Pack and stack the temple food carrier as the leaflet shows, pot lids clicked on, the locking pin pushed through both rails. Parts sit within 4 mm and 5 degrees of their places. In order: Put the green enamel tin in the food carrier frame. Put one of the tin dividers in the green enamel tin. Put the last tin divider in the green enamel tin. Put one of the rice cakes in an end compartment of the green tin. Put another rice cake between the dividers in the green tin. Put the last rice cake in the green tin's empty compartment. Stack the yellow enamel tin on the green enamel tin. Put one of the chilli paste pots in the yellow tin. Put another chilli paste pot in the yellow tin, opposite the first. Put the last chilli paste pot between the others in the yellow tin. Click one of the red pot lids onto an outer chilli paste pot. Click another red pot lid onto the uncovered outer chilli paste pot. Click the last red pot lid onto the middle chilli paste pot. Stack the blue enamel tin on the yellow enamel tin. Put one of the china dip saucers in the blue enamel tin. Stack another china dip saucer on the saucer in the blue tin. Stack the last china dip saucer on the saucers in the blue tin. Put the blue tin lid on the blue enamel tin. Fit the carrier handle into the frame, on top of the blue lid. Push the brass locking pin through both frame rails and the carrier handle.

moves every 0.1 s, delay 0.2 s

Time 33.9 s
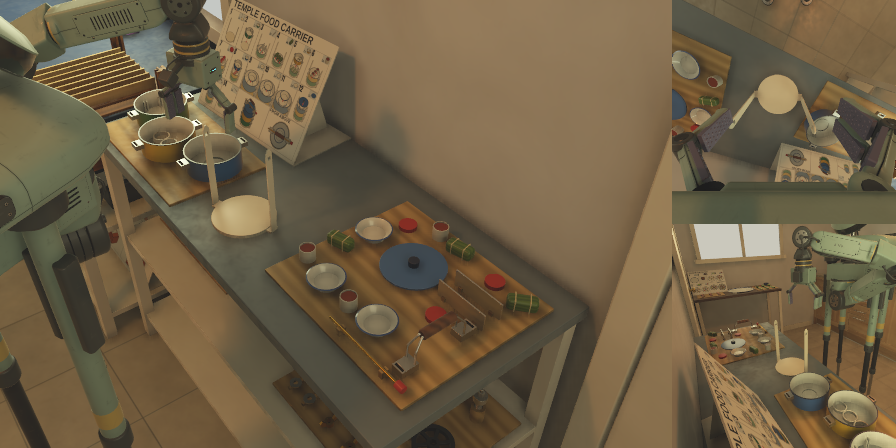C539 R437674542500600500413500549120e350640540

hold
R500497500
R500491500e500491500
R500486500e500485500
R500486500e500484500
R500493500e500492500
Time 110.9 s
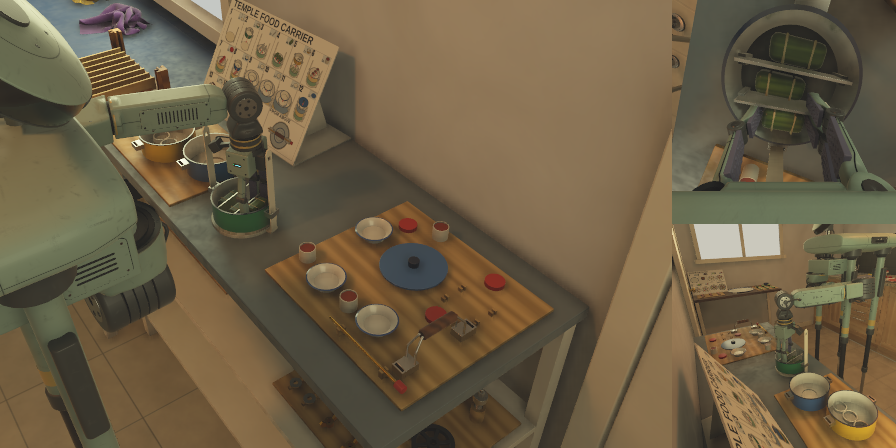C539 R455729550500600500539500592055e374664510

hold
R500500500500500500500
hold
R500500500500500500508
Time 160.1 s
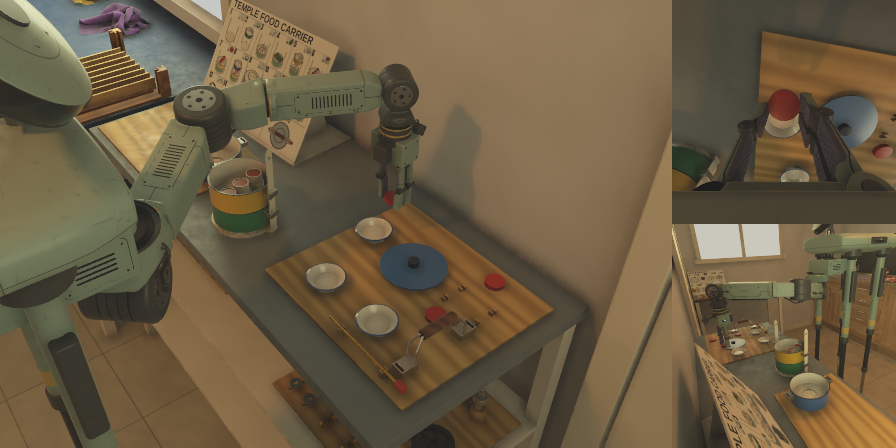C539 R525714545501600500571500430039e437659524

R454476511
R453477512499499501500
R453479512
R453480512
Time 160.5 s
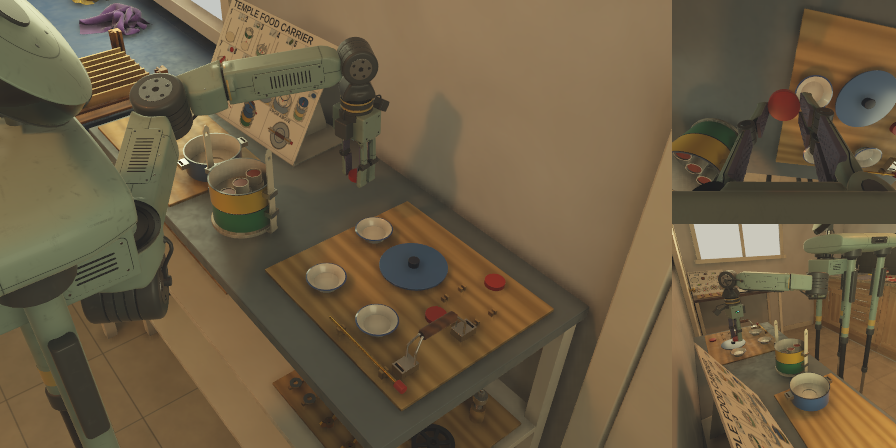C539 R506703550501600500572500431039e419654523

R453480512
R453481512500499501500
R453481512
R452480512
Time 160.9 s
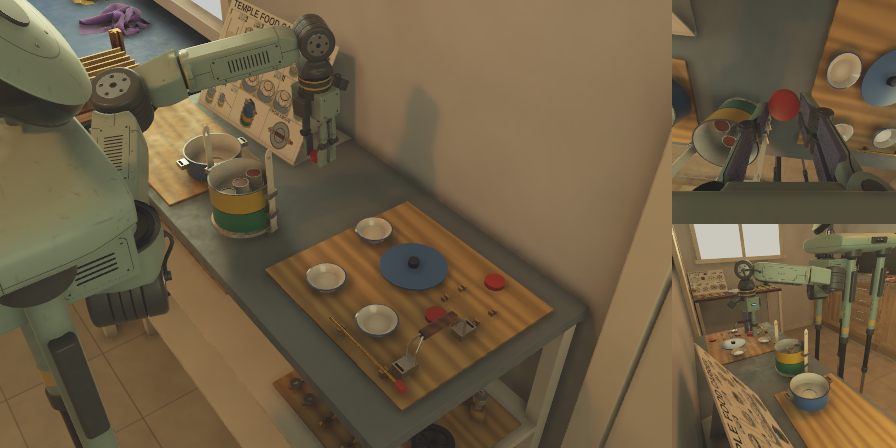C539 R486695555501600500573500431039e404650520

R452481512
R453482512500499500500
R457483511
R466485508
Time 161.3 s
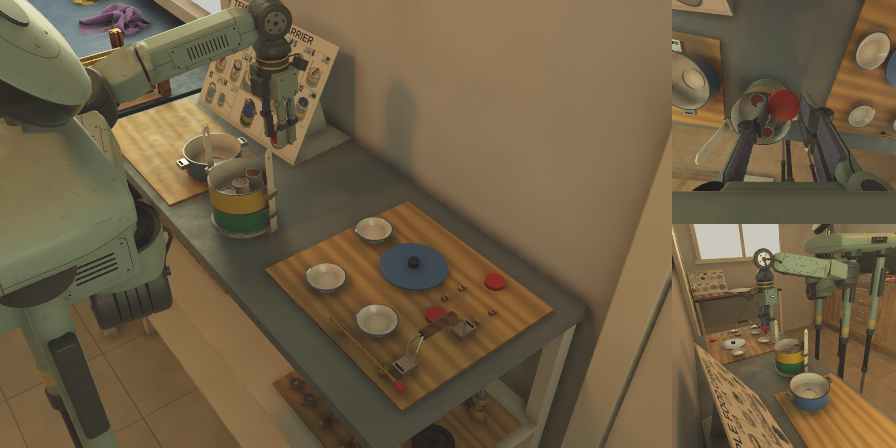C539 R466687560501600500573500432039e390648514

R475489506
R487495503
hold
hold
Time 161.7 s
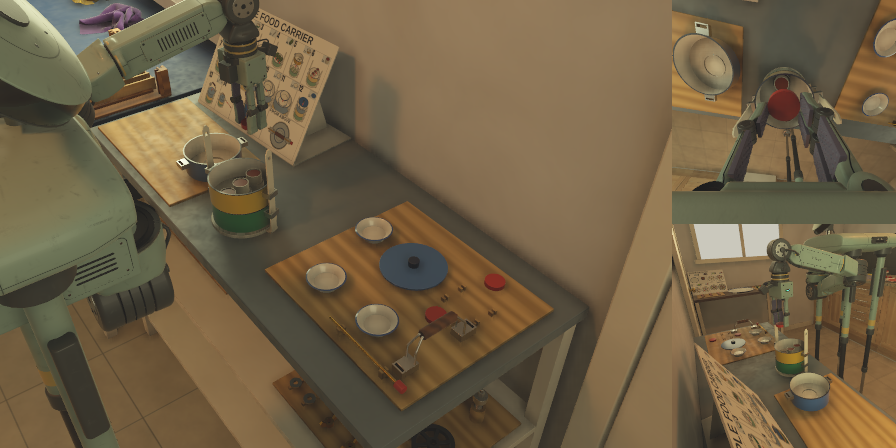C539 R455682562501600500573499432039e384646511

hold
R501513501
R501526501
R501539501
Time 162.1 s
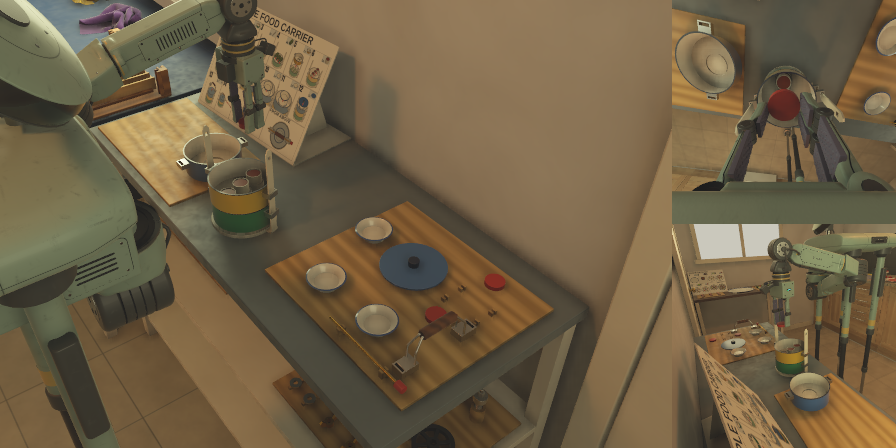C539 R455684562500600500573500432039e383647511

R500545500500499501500
R500544500
R500540500
R500532500
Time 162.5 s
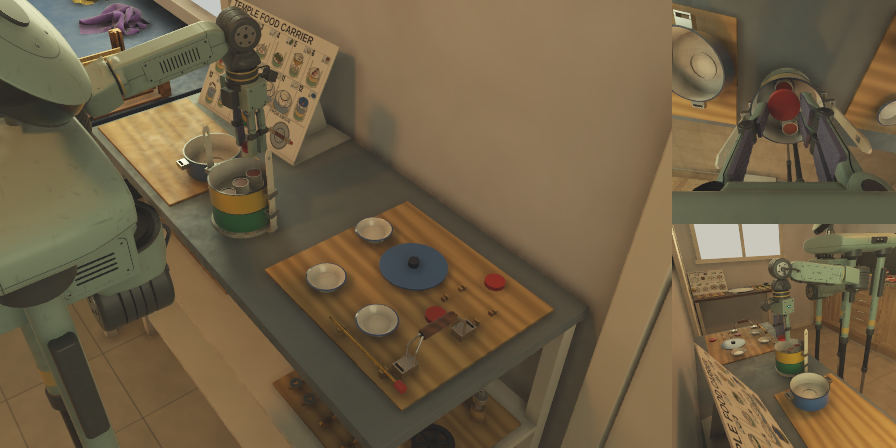C539 R455701562499600500574501433039e381655512

R500522500
R500511500
hold
hold
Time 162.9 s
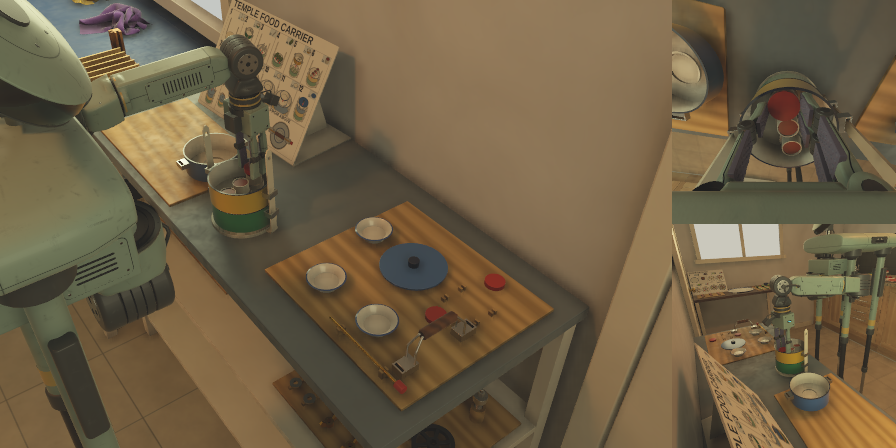C539 R455711562499600500574501433039e380660513

hold
R500502499499501500500
R500504499
R500506500
R500507500
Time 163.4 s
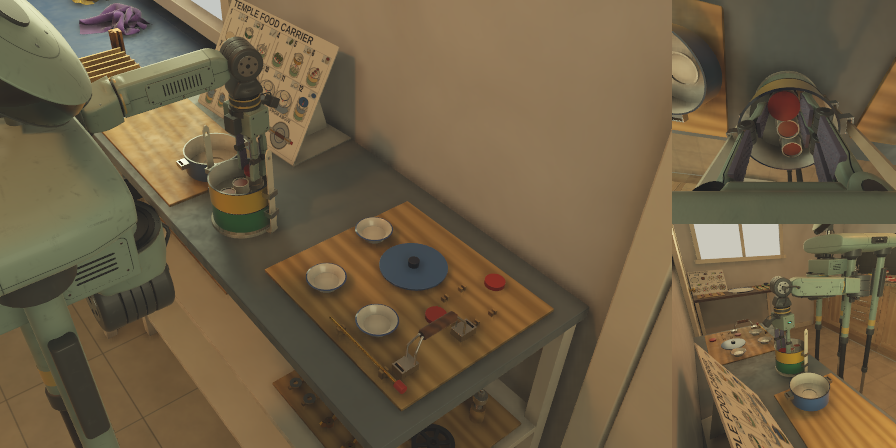C539 R455712562499600499573500432039e380660513

R500505500
hold
hold
R500505500
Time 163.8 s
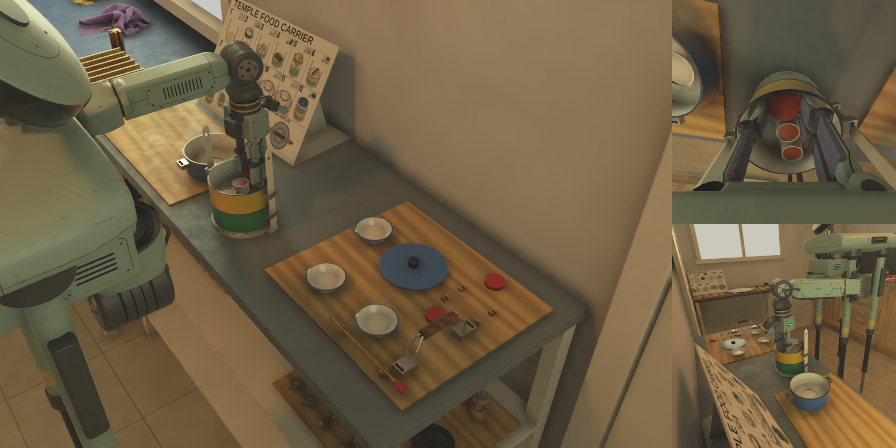C539 R455714562500600500573500432039e379661513

R500507500
R500509500
R500511500
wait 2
R500506500
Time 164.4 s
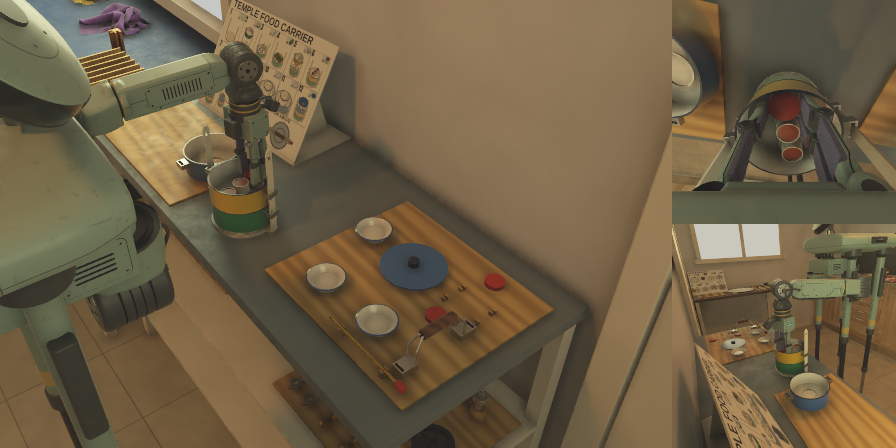C539 R455714562500600500573500432039e379661513

R500502500
hold
R500502500500500500500
hold
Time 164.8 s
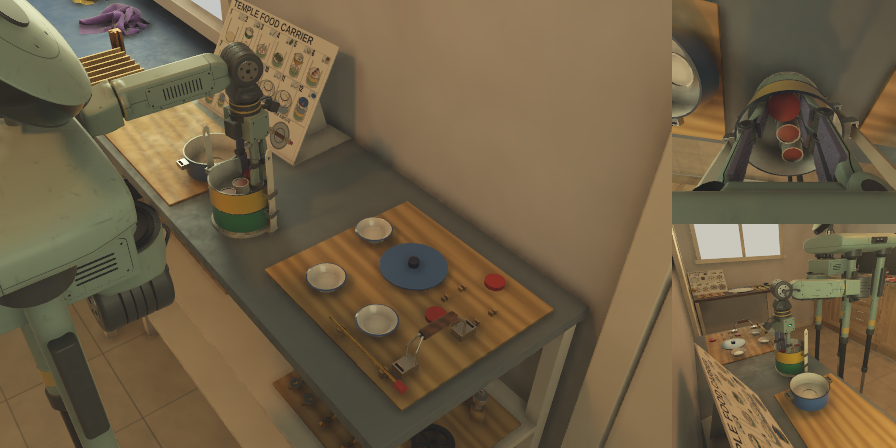C539 R455714562500600500573500432039e379661513

hold
R500502500500500500510
R500502500500500500503
hold
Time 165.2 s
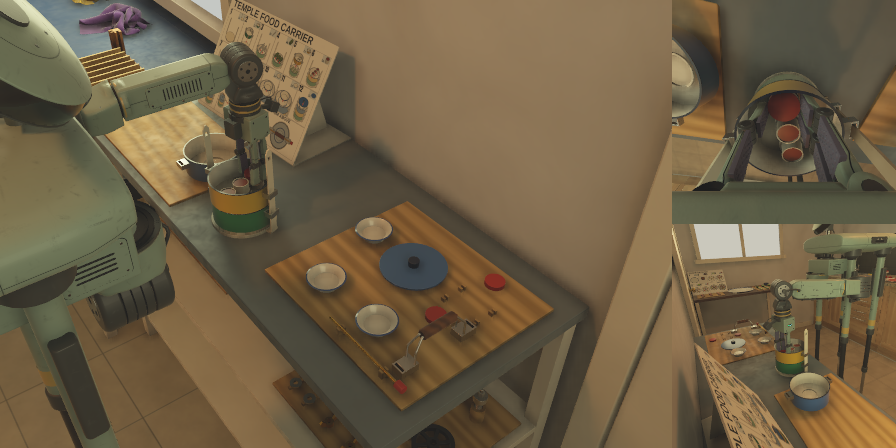C539 R455715562500600500573500432041e379661513

R500499500
hold
hold
hold
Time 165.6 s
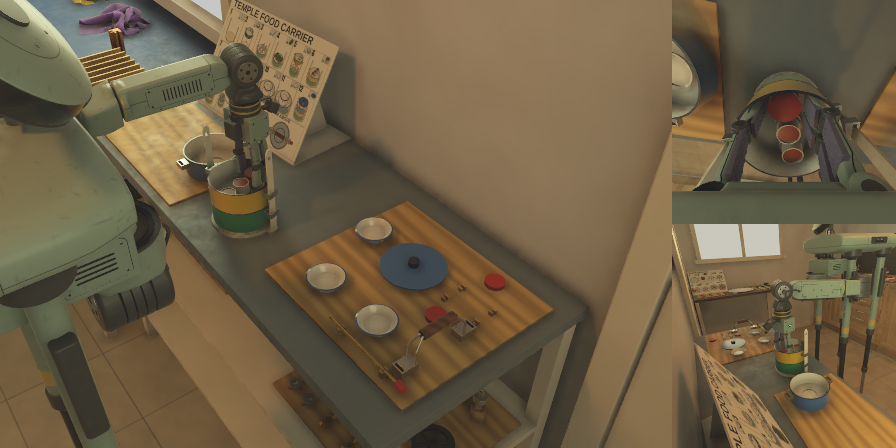C539 R455715562500600500573500432049e379662513

hold
hold
R500490500
R500480500
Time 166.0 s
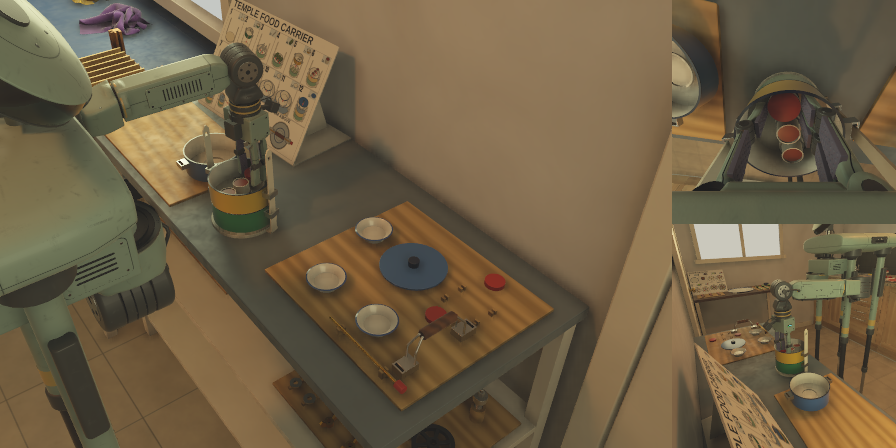C539 R455715562500600500573500432042e379661513

R500473500
R500471499
R502464498
R504457496500499500500
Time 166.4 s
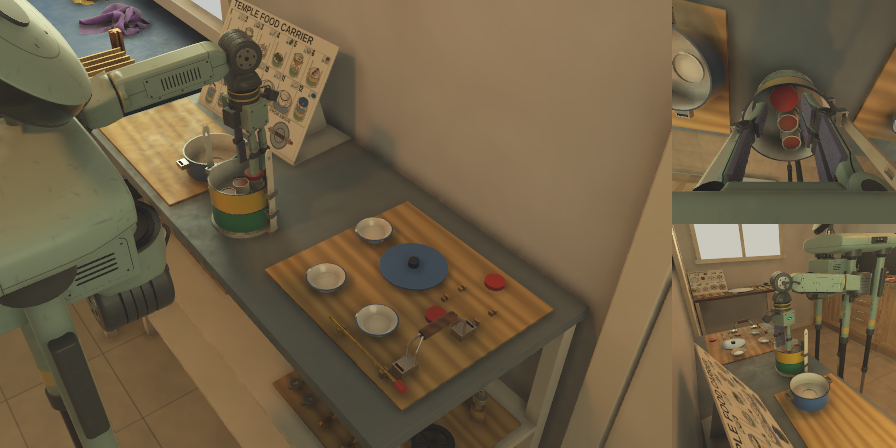C539 R455705562500600500573500432042e380656512

R510453491500498500500
R516453486500496500500
R524462478500494500500
R530473472500493500503
